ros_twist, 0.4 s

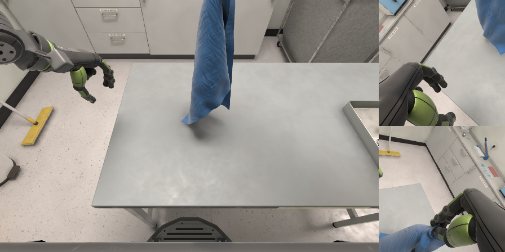R 499 -44 1234, 1 1 -100, 80 60 1, 0, tips 15 37 125, 26 47 125, 7 49 126, -10 43 56, -22 42 51. L 443 234 990, 0 -1 -100, -91 43 0, 45, tips 15 -17 124, 24 -77 125, 7 -77 125, -10 -40 66, -22 -40 59. Base. Head 0 55. Camera 94 1 1328, 57 0 -82, 0 -100 0

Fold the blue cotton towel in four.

right_twist: {linear: {x: -0.042, y: -0.027, z: 0.160}, angular: {x: 0.00, y: 0.00, z: -0.31}}
right_gripper: {position: 0.000}
right_thumb: {thumb_x: 0.000, thumb_y: 0.000, thumb_z: 0.000}
right_index: {index_x: 0.000, index_y: 0.000, index_z: 0.000}
right_middle: {middle_x: 0.000, middle_y: 0.000, middle_z: 0.000}
right_ring: {ring_x: 0.000, ring_y: 0.000, ring_z: 0.000}
right_little: {little_x: 0.000, little_y: 0.000, little_z: 0.000}
left_twist: {linear: {x: 0.000, y: 0.000, z: 0.000}, angular: {x: 0.00, y: 0.00, z: 0.00}}
left_gripper: {position: 0.045}
left_thumb: {thumb_x: 0.000, thumb_y: 0.000, thumb_z: 0.000}
left_index: {index_x: 0.000, index_y: 0.000, index_z: 0.000}
left_middle: {middle_x: 0.000, middle_y: 0.000, middle_z: 0.000}
left_ring: {ring_x: 0.000, ring_y: 0.000, ring_z: 0.000}
left_little: {little_x: 0.000, little_y: 0.000, little_z: 0.000}
cmd_vel: {linear: {x: 0.000, y: 0.000}, angular: {z: 0.000}}
head: {pan: 0.00, tilt: 0.00}
